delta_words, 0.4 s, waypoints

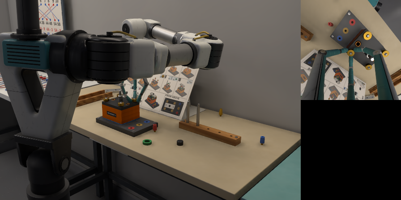R -70 424 1328, -1 100 0, -85 -1 52, 22, tips 0 -18 199, 16 8 200, -15 9 199. Base. Camera 532, 0 31 95, 100 1 0

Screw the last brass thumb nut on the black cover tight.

R up 4 ccw 55 open 6t500498499i502502499m497501499 B500500500
